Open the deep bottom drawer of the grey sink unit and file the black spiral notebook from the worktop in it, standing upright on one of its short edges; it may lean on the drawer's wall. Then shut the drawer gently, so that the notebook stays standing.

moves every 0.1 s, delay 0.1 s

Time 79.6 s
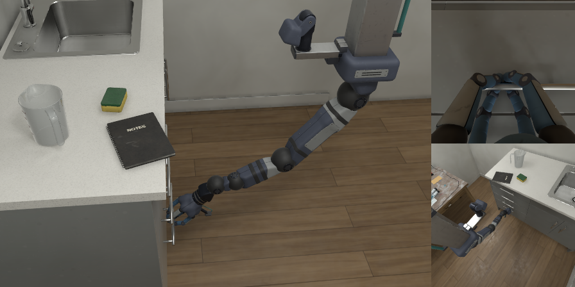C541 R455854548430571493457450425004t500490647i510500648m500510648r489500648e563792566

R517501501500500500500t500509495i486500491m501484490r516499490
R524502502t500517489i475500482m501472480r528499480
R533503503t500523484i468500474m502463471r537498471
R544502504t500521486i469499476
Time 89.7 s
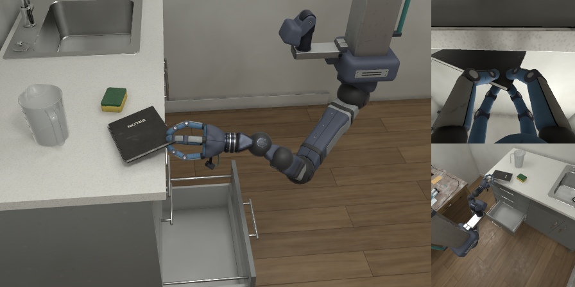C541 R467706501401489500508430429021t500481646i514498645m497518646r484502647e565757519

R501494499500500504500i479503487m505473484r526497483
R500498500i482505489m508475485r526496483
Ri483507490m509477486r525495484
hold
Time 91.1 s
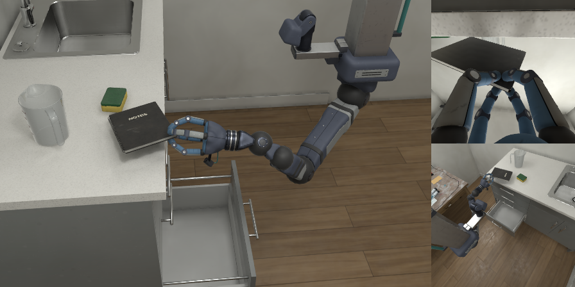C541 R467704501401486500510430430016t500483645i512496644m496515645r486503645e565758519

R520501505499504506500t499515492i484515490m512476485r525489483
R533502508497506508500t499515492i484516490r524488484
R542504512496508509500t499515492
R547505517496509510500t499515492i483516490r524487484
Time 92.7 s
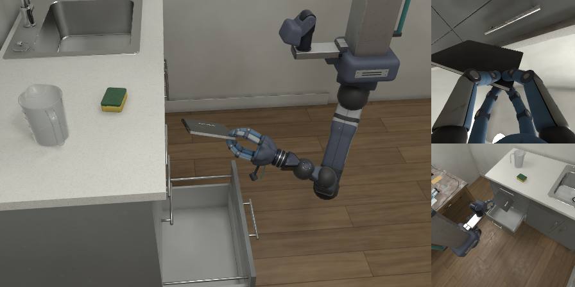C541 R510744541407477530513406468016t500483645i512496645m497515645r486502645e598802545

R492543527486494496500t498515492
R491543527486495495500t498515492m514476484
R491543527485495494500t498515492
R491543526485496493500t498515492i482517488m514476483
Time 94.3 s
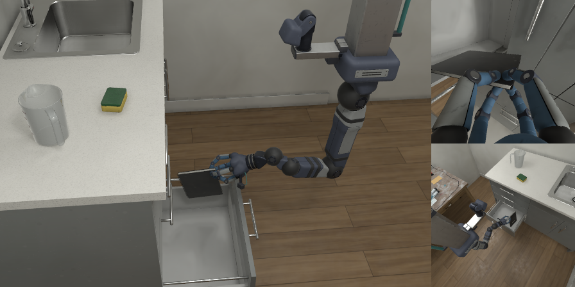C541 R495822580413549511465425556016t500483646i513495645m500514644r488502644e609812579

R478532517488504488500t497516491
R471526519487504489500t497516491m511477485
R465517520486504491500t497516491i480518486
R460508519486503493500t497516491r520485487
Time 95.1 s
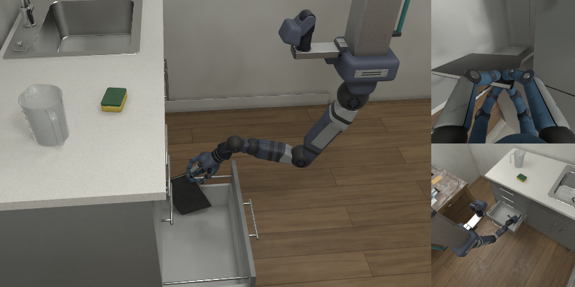C541 R469840593429570499456458579015t500483646i513495645m501514644r488502644e578803587

R477507501500499501500t497517490
R488509500t497517490
R501509499t497517490m509478485
R513508497t497517490
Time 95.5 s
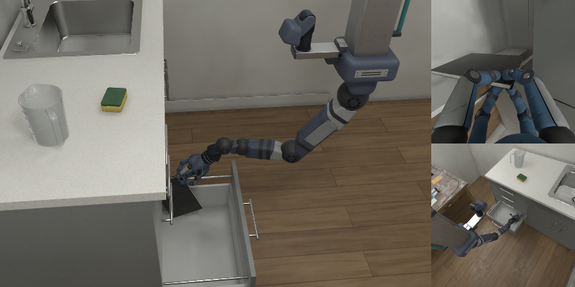C541 R462845594429570498456458579015t500483646i513495645m501514644r488503644e573800588

R518507498t497516490
R519509498t497516491m509478486
R519510498t497517490
R519512498t497517490
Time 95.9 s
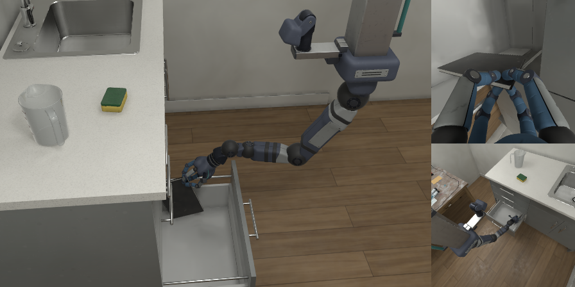C541 R469847593428569498457457579015t500483646i513495645m501514643r488503644e582805587

R518513499t497517490
R517514499t497517490
R515514498t497517490m509479487
R513515498t497517490
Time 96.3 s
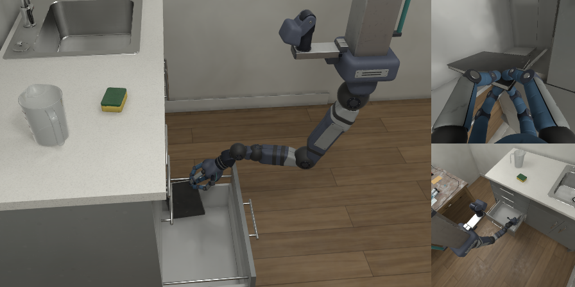C541 R477850593427569498457457579014t500483646i513495645m500513643r488503644e589807586

R511515498t497517490
R510512499t497517490
R507508499t497517490
Rt497517490r521485486
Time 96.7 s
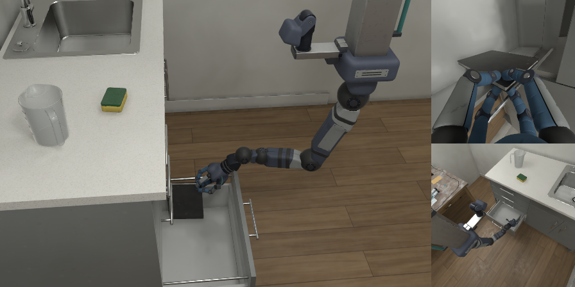C541 R482855592428569498457457579014t500483646i513495645m499513643r487502645e593809585

Rt497517490
R499501500t497517490
Rt497517490
R500499500501500501500t497517490
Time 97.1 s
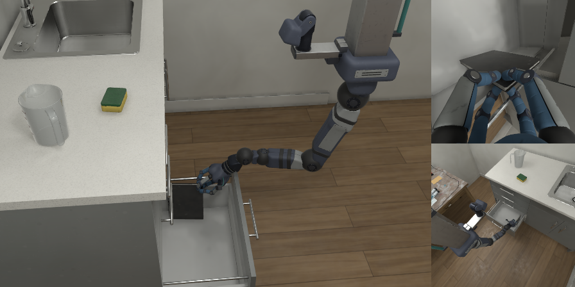C541 R482855592428569498457457579014t500483646i513495644m499513643r487503645e593809585

Rt497517490m510480488
Rt497517490
R500500500t497517490m511480488
Rt497517490
Rt497517490
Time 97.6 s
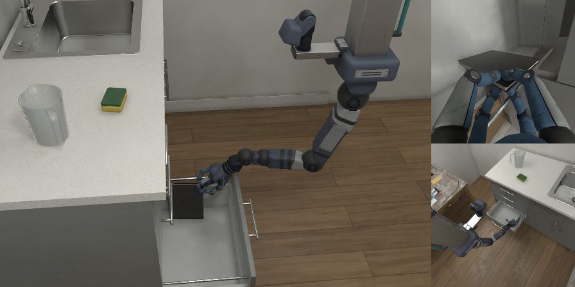C541 R482855592426568498457456579014t500483646i513495645m499513643r487503645e594809585

R500499500501500501500t497517490
Rt497517490
R501500500t497517490
Rt497517490
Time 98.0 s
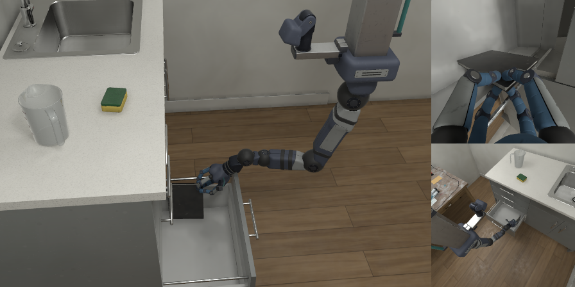C541 R482855592425567499458454578014t500484646i513495645m499513643r487503645e595809584

Rt497517490r522485485
R500501500499500498500t498512493i484509491m507485492r517493490
Rt499504498i496503498m502496498r505497498
Rt500499500i501500500m500501500r499500500
R500500500
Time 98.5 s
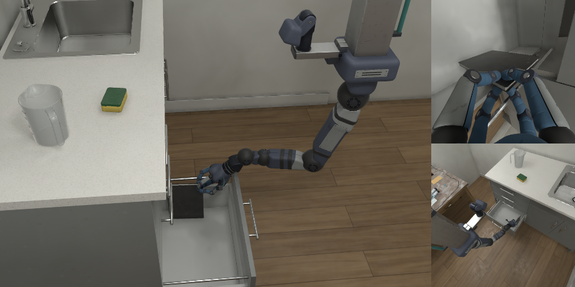C541 R482855592426568498457456579015t500483646i513493644m499514643r486504645e594809585

Rt500499500i501502500m500501500r499499500
Ri501502500m501501500r499498500
Rt500497499i504502500m501504500r497498499
Rt500496499i505502500m501505500r496498499
Ri505503500r496498499
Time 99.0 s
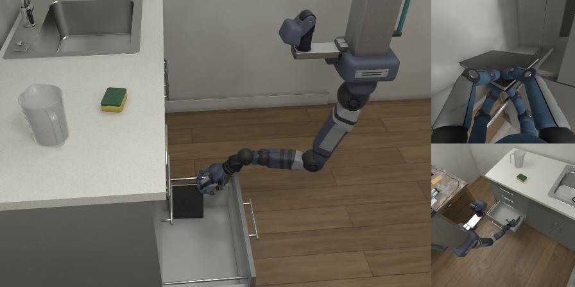C541 R482855592427568498457456579022t500479645i517494644m499517643r483503645e594809585

Rt500499500i504502500m500501500r497498500
Ri501501500m500499500r499500500
Ri499499500m500498500
hold
R499498501499500498500
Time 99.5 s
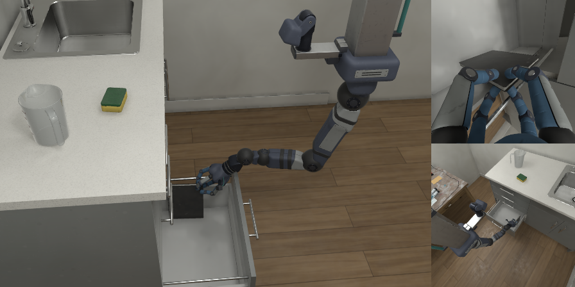C541 R482855592427568498457456579023t500478645i519495644m499518643r481502644e594809585

R499495502499500496500
R499490503t500500501i502501501m500501501r499500501
R500488503t500499501i504503502m500503502r497499502
R501488504i504504502m501504502r497498502
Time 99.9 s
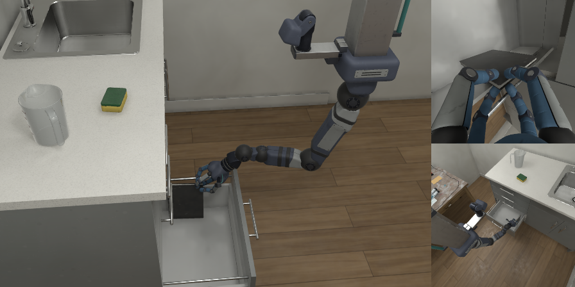C541 R482851593429570498456458579024t500478646i520495645m499518644r480502645e592808586

R500487504t500498501i503504501m501504502r497498501
R501483502i502502500m501504501
R506480501i502501500m500503501r498499500
R514477500501499502500i501501500
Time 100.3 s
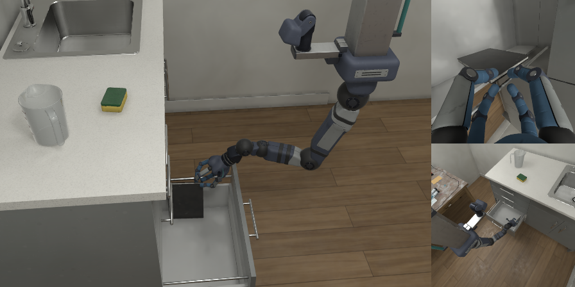C541 R483844594429570498456458579030t500476647i523499646m500523646r477500646e592808586

R523475499502499505500
R533472497503498507500
R540471496504497509500
R544476496504497509500
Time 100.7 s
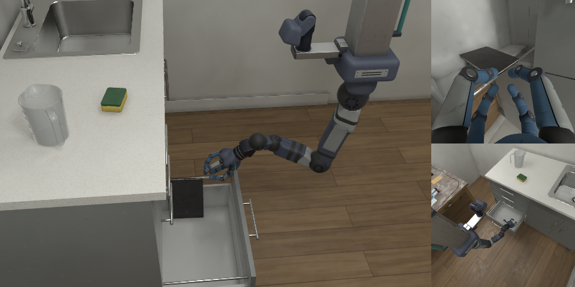C541 R496831594422563499458450576031t500476647i523500646m500523646r476500646e606811584

R547483496504498508500
R550491496503498506500
R551500495503497504500
R547513493502497501500
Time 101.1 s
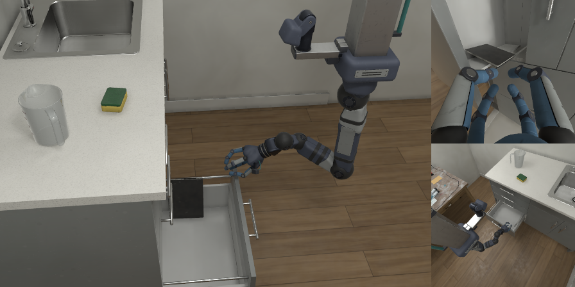C541 R518827592417555499461442571031t500476647i523500646m500523646r476500646e626811574

R542524490501497498500
R532534489501497494500
R522541490501497491500
R513543492500496490500
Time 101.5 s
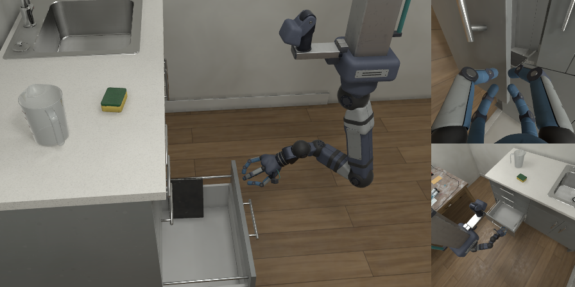C541 R534843587423563496451445568031t500476647i523500646m500523646r476500646e637807562

R506540494500497490500
R501529496501498493500
R500517497501499495500
R500507499
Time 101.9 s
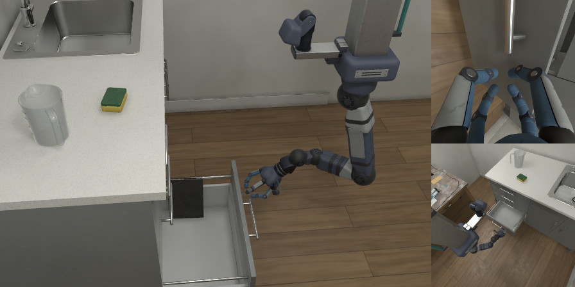C541 R535855585429571494444450566031t500476647i523500646m500523646r476500646e639808566

hold
R500500500
hold
hold
R497499500
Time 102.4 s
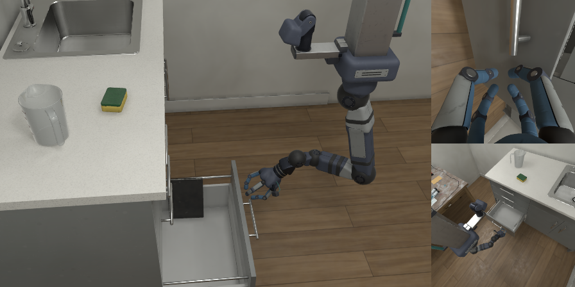C541 R535855585429571494444450566031t500476647i523500646m500523646r476500646e639808566

R493499500
R489500500499499500500
R485500500
R482499500
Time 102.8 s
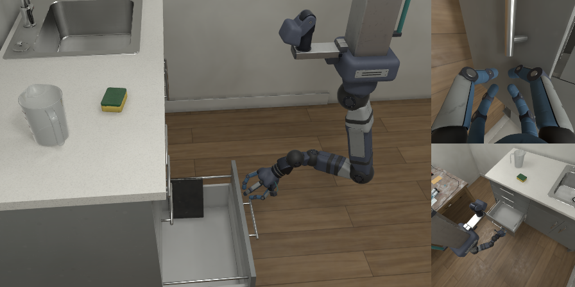C541 R531855585429571493444450566031t500476647i523500646m500523646r476500646e635809570

R482499499
R477499498i502501501m501502501
R468499497
R461499497i505503502m503505502
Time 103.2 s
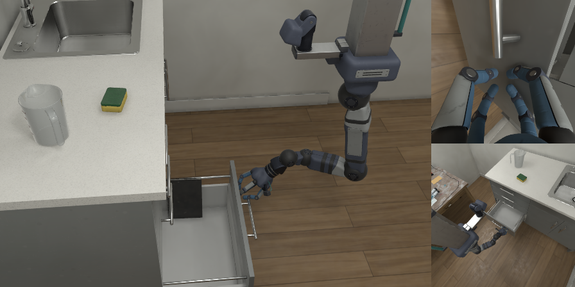C541 R524855584430571493444451566028t500476647i520498645m498520645r476500646e629811576

R458499497i506503503
R459498496m504506503
R461498496i506503503m504507503
R461498496i506503503
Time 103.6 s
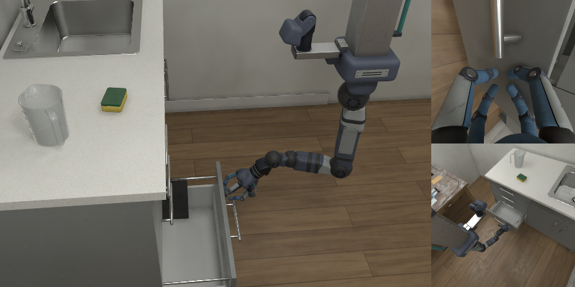C541 R505855583430571493443451566030t500476647i522499646m499522646r476500646e615812580

R460498496i506503502m503507502
R459498497i506503502
R459497497i507502502m503506502
R460497496m503506502
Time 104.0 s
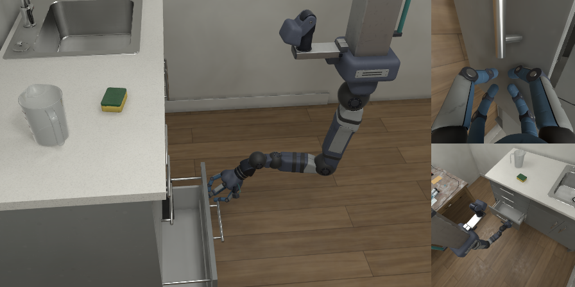C541 R491855581430571493443451566031t500476647i523500647m500523647r476500646e599810582

R460497496
R459497496
R459497496
R460497496
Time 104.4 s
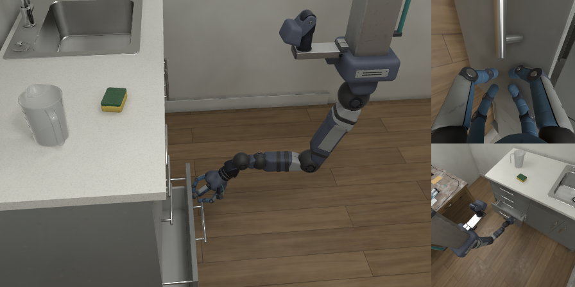C541 R475855580430571493443451566032t500476647i524501647m500524647r476500646e583806583

R462497497
R467497497i506501501m502505501
R473497498
R480498498i505501501
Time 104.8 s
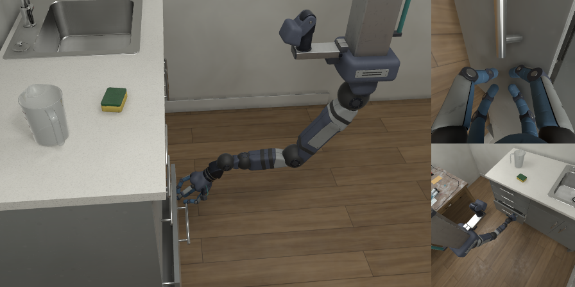C541 R461855579430571493444451566033t500476647i525501647m501525647r476500646e570798582

R485499499
R488499499i502501501m501503501
R489499499
R488499499m501502501
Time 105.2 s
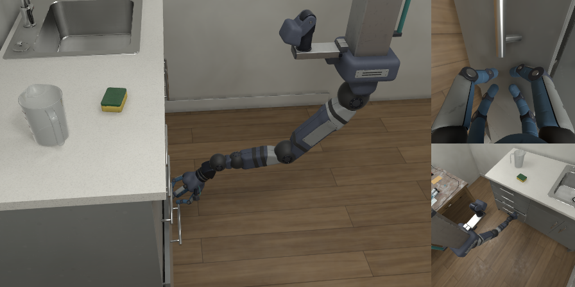C541 R455854578430571493444450566034t500476647i526500647m501526647r476500646e564794582

R488499499i501500501
R489499499m501502500
R493500500i499500500m500501500
Ri497500499m499498499
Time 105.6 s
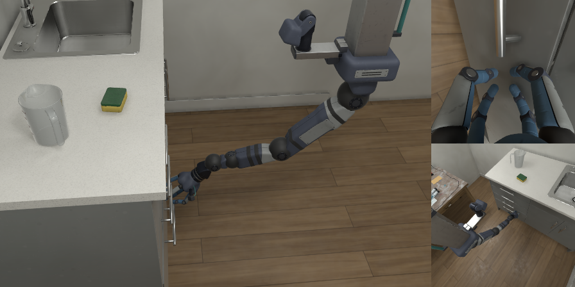C541 R451854578429570493444450566035t500476647i527501648m502527648r476500646e559790582

R501501500m499497500
R500501500i498499499m499497499
hold
hold
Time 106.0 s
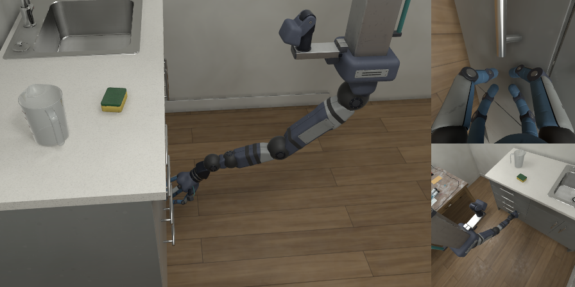C541 R451854578429571493444450566032t500476647i524500647m500524646r476500646e559790582

hold
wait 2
R501501500
hold
hold
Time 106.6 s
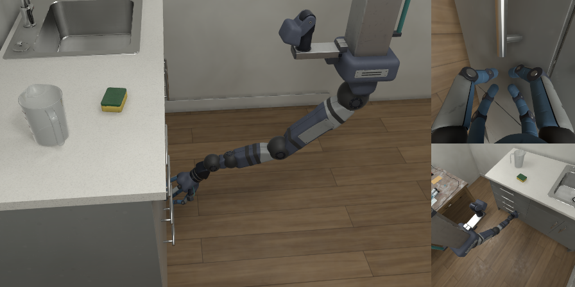C541 R451854578429571493444450566032t500476647i524500647m500524646r476500646e559790582

hold
R505497501t500498500i501500500m500502500r498500500
R513494502t500495500i505500500m500505500r495500500
R524491502t500492500i508500500m500509500r492500500
R532488503t500490500i511500500m500511500r489500500
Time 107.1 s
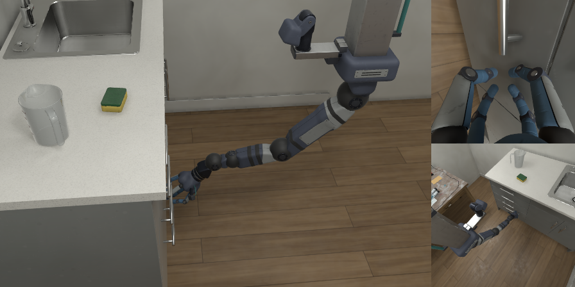C541 R455853578430571493444450566037t500473647i526500647m500526646r474500646e567796582

R535486503t500489500i512500500m500512500r488500500
R535485503t500491500i510500500m500510500r490500500
R535485503
R533486504
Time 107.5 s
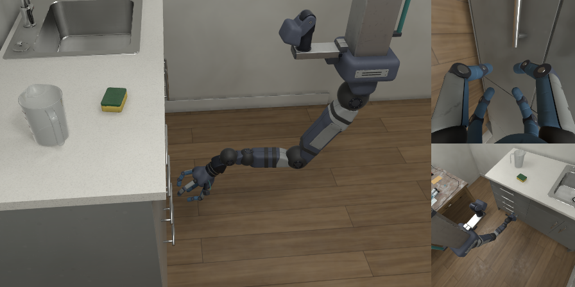C541 R470846580430571493444450566062t500461647i539500647m500539646r461500646e583805583

R525490503
R515493501
R506496500
hold
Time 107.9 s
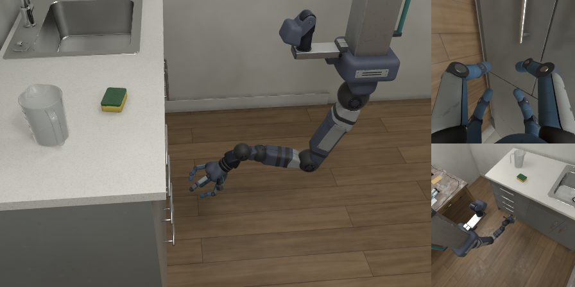C541 R480842581429570493444450566065t500460647i541500647m500541646r460500646e590808583

hold
hold
hold
hold
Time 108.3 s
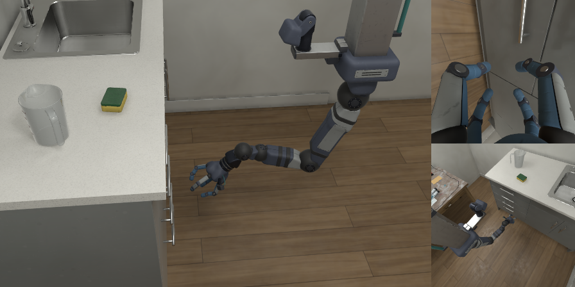C541 R480842581429571493444450566065t500460647i541500647m500541646r460500646e590808583

hold
hold
hold
hold
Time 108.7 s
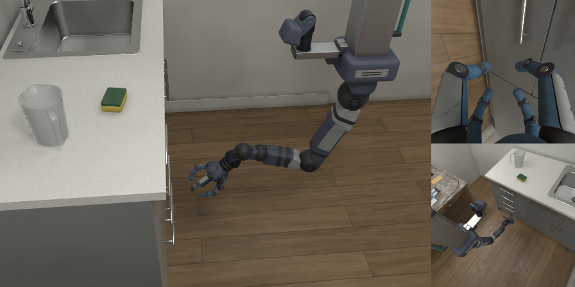C541 R480842581430571493444450566065t500460647i541500647m500541646r460500646e590808583

done
